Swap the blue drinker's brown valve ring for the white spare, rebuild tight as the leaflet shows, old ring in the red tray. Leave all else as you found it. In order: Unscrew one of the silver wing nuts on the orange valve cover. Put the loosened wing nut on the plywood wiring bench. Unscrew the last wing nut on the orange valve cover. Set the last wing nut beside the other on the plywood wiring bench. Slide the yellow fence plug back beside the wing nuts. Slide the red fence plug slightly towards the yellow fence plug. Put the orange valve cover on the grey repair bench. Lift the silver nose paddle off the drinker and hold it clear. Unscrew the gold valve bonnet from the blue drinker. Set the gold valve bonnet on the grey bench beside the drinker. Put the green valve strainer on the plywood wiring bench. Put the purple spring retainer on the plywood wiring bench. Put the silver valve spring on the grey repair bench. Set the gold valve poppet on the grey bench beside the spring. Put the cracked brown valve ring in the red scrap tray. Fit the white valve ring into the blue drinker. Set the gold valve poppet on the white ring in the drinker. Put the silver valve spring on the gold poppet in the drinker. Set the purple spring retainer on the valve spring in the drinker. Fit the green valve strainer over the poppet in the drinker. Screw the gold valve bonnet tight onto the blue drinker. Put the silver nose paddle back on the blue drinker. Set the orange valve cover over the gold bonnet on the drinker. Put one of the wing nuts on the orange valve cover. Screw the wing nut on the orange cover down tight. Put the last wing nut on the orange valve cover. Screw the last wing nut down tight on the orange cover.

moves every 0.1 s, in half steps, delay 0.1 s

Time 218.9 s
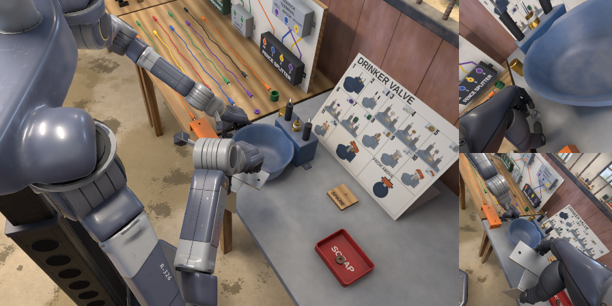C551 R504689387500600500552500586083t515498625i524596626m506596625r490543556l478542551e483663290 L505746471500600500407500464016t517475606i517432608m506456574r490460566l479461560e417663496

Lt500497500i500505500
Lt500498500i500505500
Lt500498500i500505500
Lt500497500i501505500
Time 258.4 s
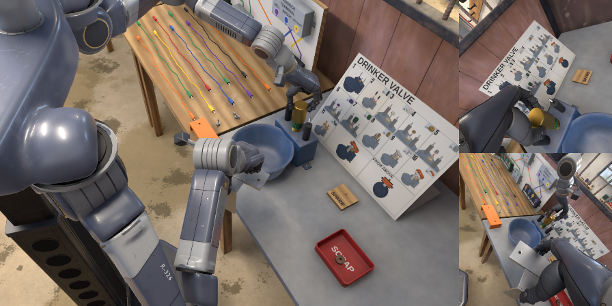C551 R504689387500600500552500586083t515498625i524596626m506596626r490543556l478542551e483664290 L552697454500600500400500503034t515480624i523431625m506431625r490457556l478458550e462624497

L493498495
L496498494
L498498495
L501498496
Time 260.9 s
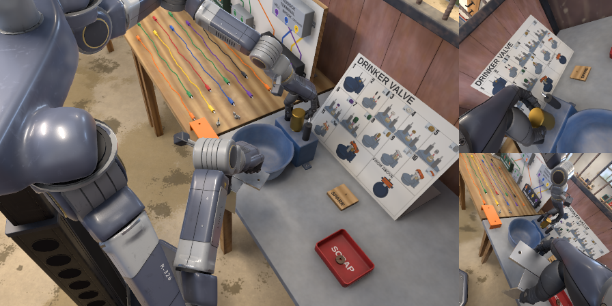C551 R504689387500600500552500586083t515498625i524596626m506596626r490543556l478542551e483664290 L552704454500600500400500503034t515480624i523431625m506431625r490457556l478458550e463628496

L502500501
L501500503
L499500504
L496500505
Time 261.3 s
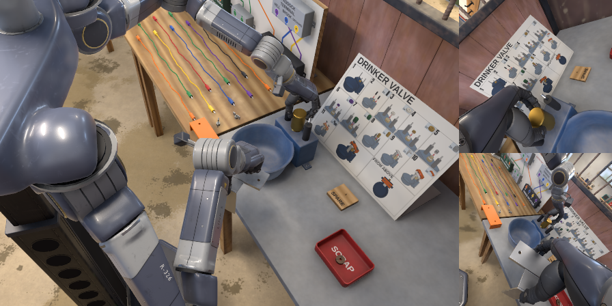C551 R504689387500600500552500586083t515498625i524596626m506596626r490543556l478542551e483664290 L553704454500600500400500503034t516480624i523431625m506431625r490457556l478458550e463628496

hold
L494496498
L495496496
hold
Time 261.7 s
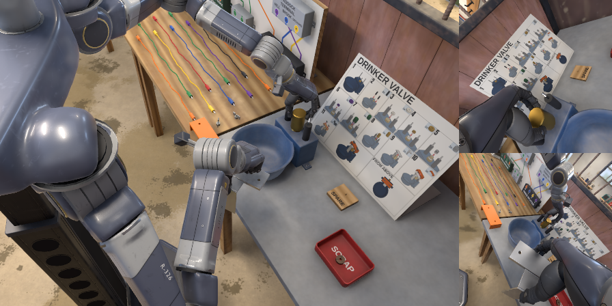C551 R504689387500600500552500586083t515498625i524596626m506596626r490543556l478542551e483664290 L552705454500600500400500503034t516480624i523431625m506431625r490457556l478458550e463628496

hold
hold
Rt500539498i500480501m499481498 L498500499t500489498i500504499m500506498
L498502499t500499500i500501500m500501500
Lt500502500i500498500m500499500
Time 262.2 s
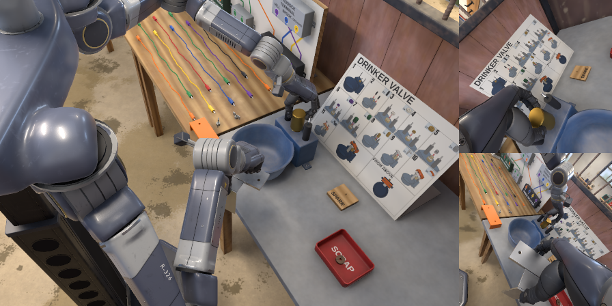C551 R504689387500600500552500586083t515498625i524596626m506596626r490543556l478542551e483664290 L552705454500600500400500503034t516480624i523431625m506431625r490457556l478458550e463629496

L496498499502496501500t500502500i500497500m500498500
L494496498507472503500
L495494496514446503500e542498465
L497494497518432503500t500499500
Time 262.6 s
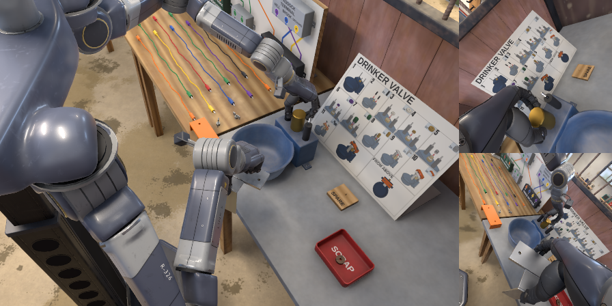C551 R504689387500600500552500586083t514498625i525596626m506596626r490543556l478542551e483664290 L552705454499600502400499494040t515482624i524428625m507427625r490457556l478458550e464629495

Rt503539498 L497492497518436503500i499501500
L488494493511460500500i499502500
L480498490504486500500m500501499e512498487
L487500484e511494489
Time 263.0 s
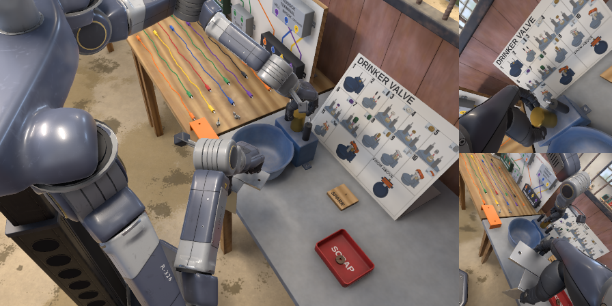C551 R504689386500600500552500586083t515498625i525596626m506596626r490543556l478542551e483664290 L551704454494599512412500453041t516482624i523426625m507425626r490457556l478458550e474630486

L497500475m500506498
L500500468i500506499m500508498
L503500467i500506499m500510498
L518500492i500505499m500512497
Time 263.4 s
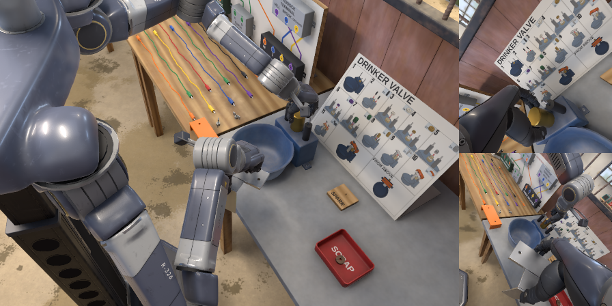C551 R504689387500600500552500586083t515498625i525596626m506596626r490543556l478542551e483664291 L552704451494599513412501452043t516482624i523427625m507420626r490457556l478458550e476629483

L534502522i499500500m499513497
L519500527i500498500m499509497
L494500521i500496501m500498501r500501502l500501501
L483500521m500494502
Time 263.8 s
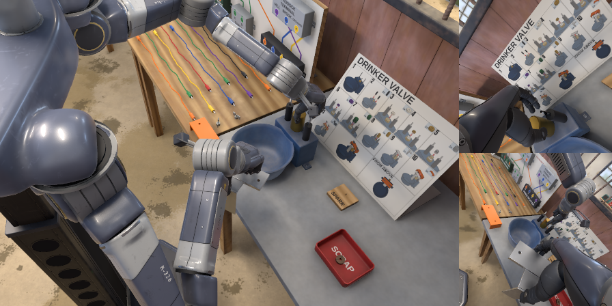C551 R504689386500600500552500586083t515498625i525596626m506596626r490543556l478542551e483664290 L556704452493599512412500453037t517483625i523430625m506433623r490457556l478458550e477630481

L483500521m500493502e490492515
L486500524t495496500m500496501r500500501l501500501
L491500527t494495499r500500501l501500501
L494500530
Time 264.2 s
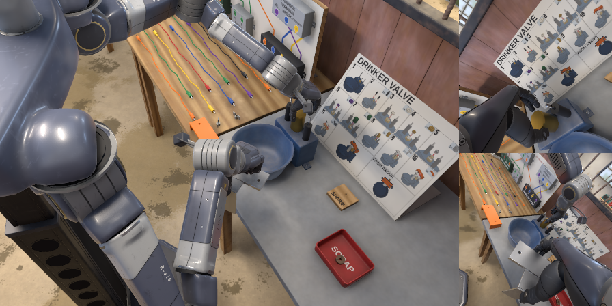C551 R504689386500600500552500586083t515498625i525596626m506596626r490543556l478542551e483664290 L554704455494599512412500453044t519486625i523427626m506427625r490458558l478459552e475629484

L493498527t495492499l500500501
Rt503539498i498480501 L472498510t497491499
L452498491t500492499
L467500480t502499500r500500502l501501502e496496505
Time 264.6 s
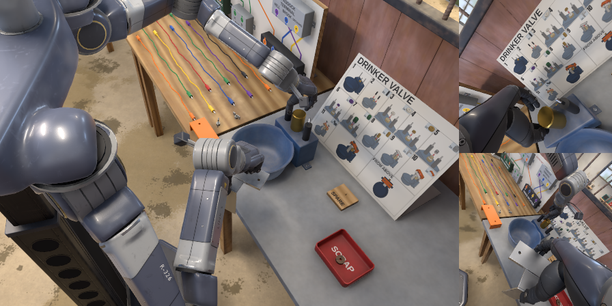C551 R504689387500600500552500586083t515498625i524596626m505596626r490543556l478542551e483664291 L549704459494599512412500453037t512479624i523427626m506426625r490458559l478459553e470629489

L498498478t503502500r500502503l501501504
L512500470t502503501l501502503
L512500464i501505499r500500502l500500502
L511500463r500500501
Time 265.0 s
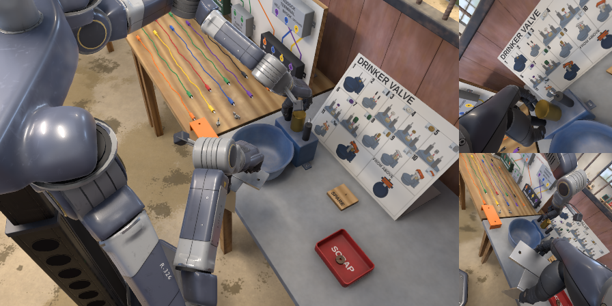C551 R504689387500600500552500586083t516498625i523596626m505596625r490543556l478542551e483664291 L548704456494599513412501452041t515480624i522421626m506426625r490460562l479460556e472629487

L508500464i501509498
L504500463i501509499
L503498467i500507499m501506499
L520500493m501509499
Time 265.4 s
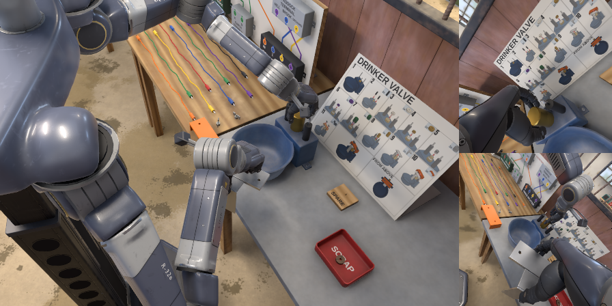C551 R504689387500600500552500586083t516498625i523596626m505596625r490543556l478542551e483664290 L552704450494599513412501452042t515481625i524427625m506419626r490459563l478460557e476630483

L536500523i499498501m500511498e509498489
L520498530i500496501m500505499r500500501
Rt500539498m500482499 L495498522m500499500r500500502l501500501
L484500519i500498500
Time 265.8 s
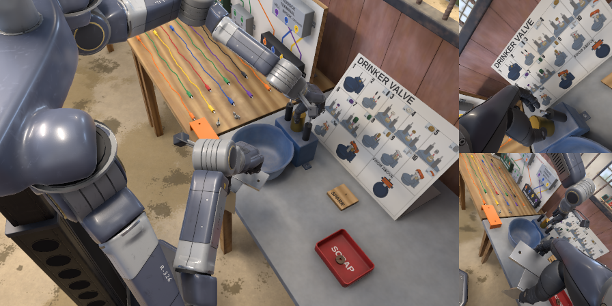C551 R504689386500600500552500586083t516498625i523596626m505596625r490543556l478542551e483664290 L556704452493599512412500453040t516483625i524428625m507429625r490459563l478460557e477630481

L483500521t496497499
L485500526t495496499m500499500l500501501
L490500526t494495499
L494498519t494492499
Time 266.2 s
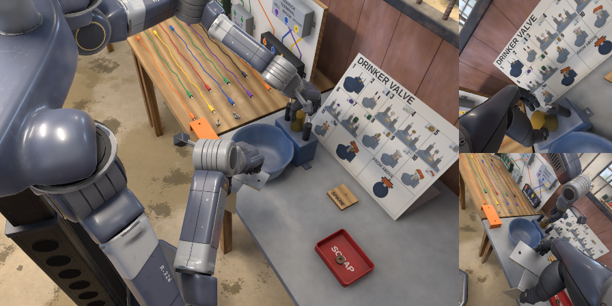C551 R504689386500600500552500586083t515498625i524596626m505596626r490543556l478542551e483664290 L553704455494599512412500453044t518486625i524426625m507427625r490459564l479460558e475630485

hold
Lt498491499
Lt499491499
Lt500490499
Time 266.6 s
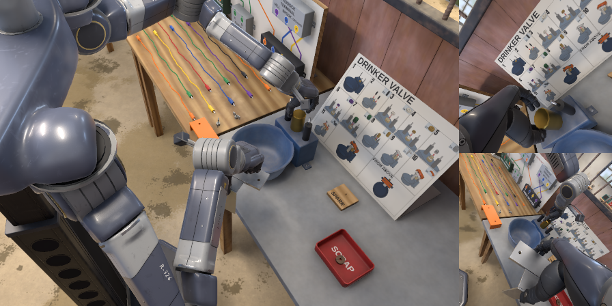C551 R504689387500600500552500586083t515498625i524596626m505596626r490543556l478542551e483664291 L553705457493599512412500453043t512485624i524426625m507426625r490460564l478461558e473630486

L501498507t501490499
L502498516t502489499
L489498517t503489499
L461498501e484492519
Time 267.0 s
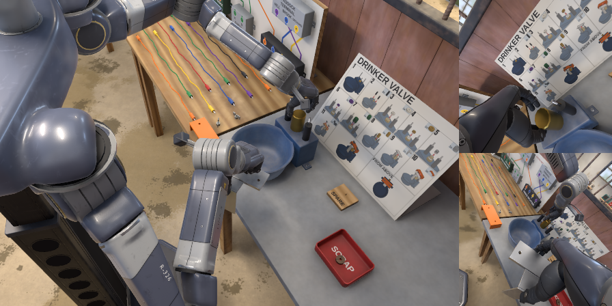C551 R504689387500600500552500586083t515498625i524596626m505596626r490543556l478542551e483664291 L553705458493599512412500453042t512483624i524426625m507426625r490460564l478461558e473630486

L455498484t503493499
L482498480t502503500
L506498474t501506501
L511498468t500507501i500505499
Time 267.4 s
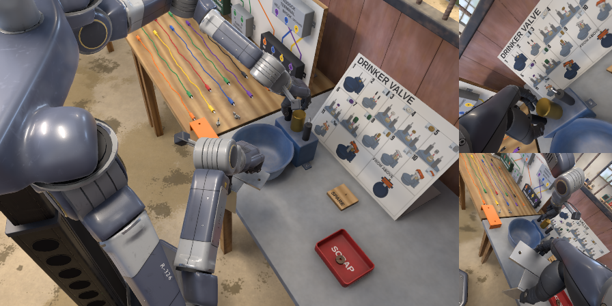C551 R504689387500600500552500586083t515498625i524596626m505596626r490543556l478542551e483664290 L547705458494599513412501452034t515474623i523422626m507426625r490460565l478461558e471629489

L511498463i501507499
L510498465i501509499
L508500464i500510499m500502500
L502500462
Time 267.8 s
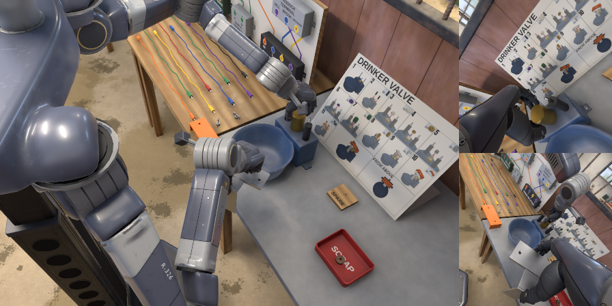C551 R504689387500600500552500586083t515498625i524596626m505596626r490543556l478542551e483664290 L551704452494599513412501452042t515480624i524424625m506421626r490460565l478461558e475630484

L507500477i499505500m500507499e517498479
L529500508i500501500m500510498
L534498529i500497501m499509498
L509498525i500496500m500502499r500500501
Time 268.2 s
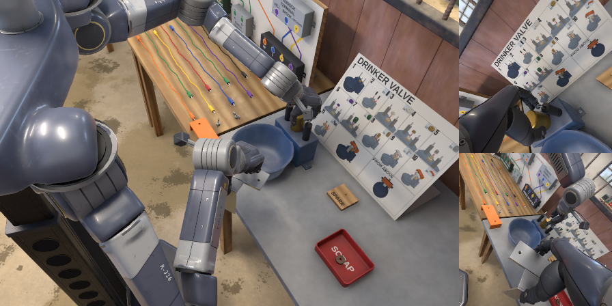C551 R504689386500600500552500586083t515498625i524596626m505596626r490543556l478542551e483664290 L555705450494599513412500453037t515480624i523430625m507426625r490460565l478461558e477630481

L487498521m500498500l500500501
L483500521i500498500
L484500524t496496500m500498501
L487500527t494495499l501500500
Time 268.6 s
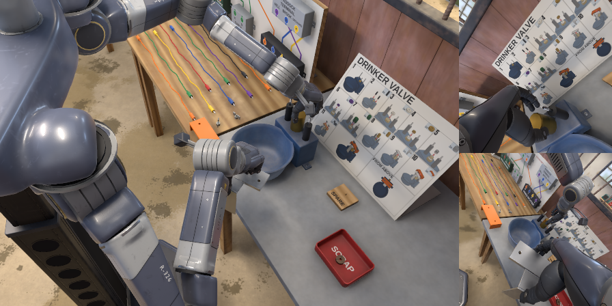C551 R504689386500600500552500586083t515498625i524596626m505596626r490543556l478542551e483664290 L555704453494599512412500453042t519484625i523426625m506427625r490460565l478461559e476630483

L493500529
L499498530t494492499
L487498521t496491499e494492510
L461498501t499490499
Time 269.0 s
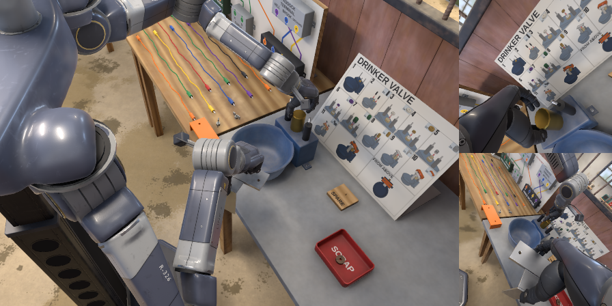C551 R504689387500600500552500586083t515498625i524596626m505596626r490543556l478542551e483664290 L553705458493599512412500453045t513486624i524426625m506426625r490460565l479461559e473630486

L455498484t501496500
L480498479t503502500
L505498476
L511500468i500505500
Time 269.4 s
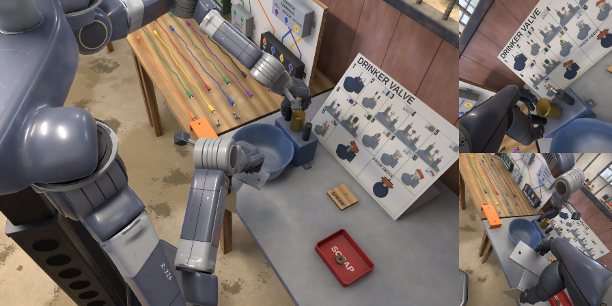C551 R504689387500600500552500586083t515498625i524596626m505596626r490543556l478542551e483664291 L547705458494599513412501452039t513477624i523422626m506426626r490460565l479461559e471629489

L511500463
L510500465i501509499
L508500464i501510498e521498476
L502500462t500501501i500509499
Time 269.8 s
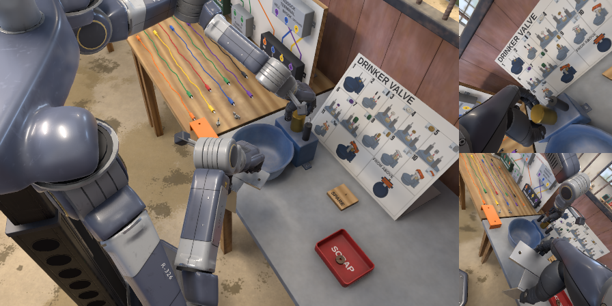C551 R504689387500600500552500586083t515498625i524596626m505596626r490543556l478542551e483664291 L551705453494599513412501452043t515480624i524422626m506421626r490460565l479461559e474630485

L510500476i500506499m501508498
L529500508i500499500m500510497
L532500528i500496501m500509498
L508498527m500502500
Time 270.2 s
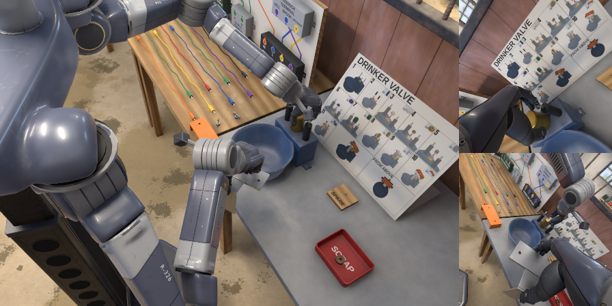C551 R504689386500600500552500586083t515498625i524596626m505596626r490543556l478542551e483664290 L555705449494599513412500453038t515481625i524430625m507426625r490460565l479461559e477630481

L487498521m500498501
L483500521t498497499
L484500524t496496499
L490500526t495495499e490494513
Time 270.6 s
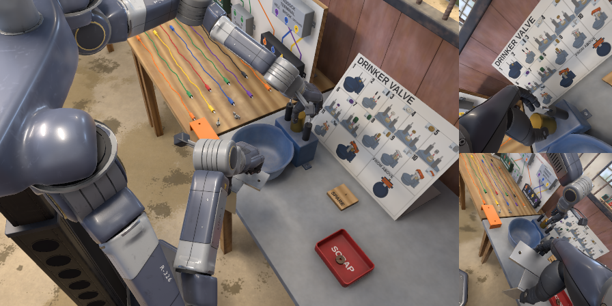C551 R504689386500600500552500586083t515498625i524596626m505596626r490543556l478542551e483664290 L555705453494599512412500453042t518484625i524426626m506427625r490460565l479461559e475631483

L493500527t495493499e494492510
L499498530t495492499
L500498526t496490498
L500498515
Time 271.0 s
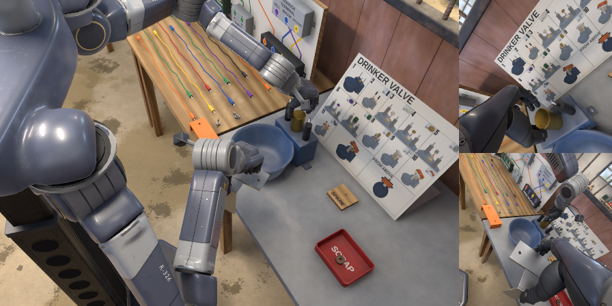C551 R504689387500600500552500586083t515498625i524596626m505596626r490543556l478542551e483664290 L553705458493599512412500453044t514486625i524426626m506426625r490460565l479461559e473630486

Lt501491499
hold
Lt504496500
L485498494
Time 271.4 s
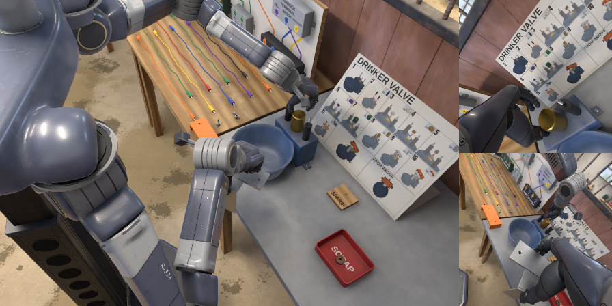C551 R504689387500600500552500586083t515498625i524596626m505596626r490543556l478542551e483664291 L553705460494599512412500453037t511479623i524426626m506426625r490460565l479461559e472629487

L458498485t505497500
L454498479
L482500480t502503501
L505500476t500504501
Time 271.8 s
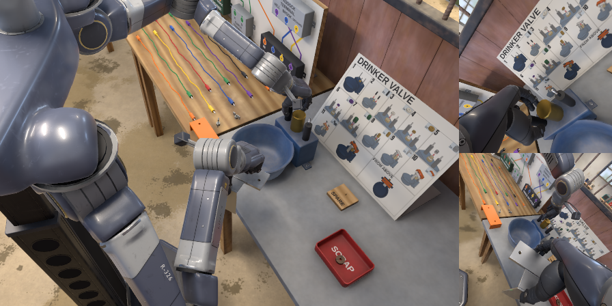C551 R504689387500600500552500586083t515498625i524596626m505596626r490543556l478542551e483664290 L547705458494599513412501453036t515476623i524422626m506426625r490460565l479461559e470630489

L510500470t499504501i500506499e522498477
L510500465t499503500i500507498
L510498465i500509498
L508498464i500510499
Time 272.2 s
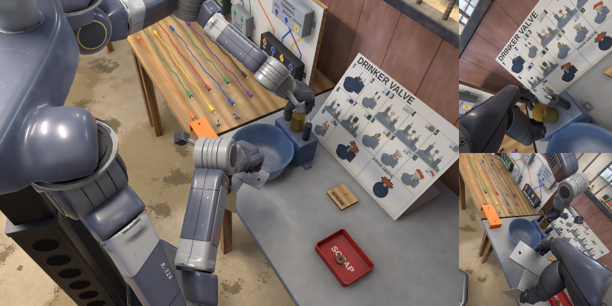C551 R504689387500600500552500586083t515498625i524596626m505596626r490543556l478542551e483664291 L550705454494599513412501452043t515480624i524420626m506424626r490460565l479461559e474630486

L502500462i499509499
L509500478m501507499
L529500508i499500500m500510498
L532500528i500496501m500509498e508498490
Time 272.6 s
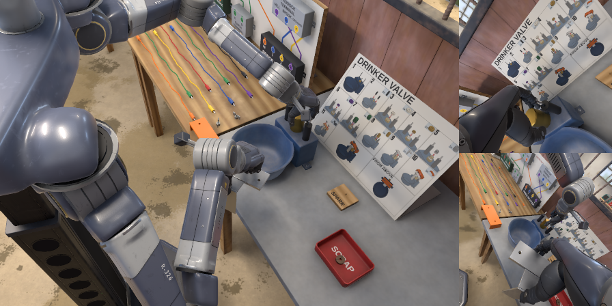C551 R504689387500600500552500586083t515498625i524596626m505596626r490543556l478542551e483664290 L552705448494599513412500453040t515481624i523431624m506421626r490460565l479461559e477631482

L508498527m500502499
L489498522i501497500m500498500r500500501
L483500521t498497500i500498500m500497501
L484500524t496496500i500499500
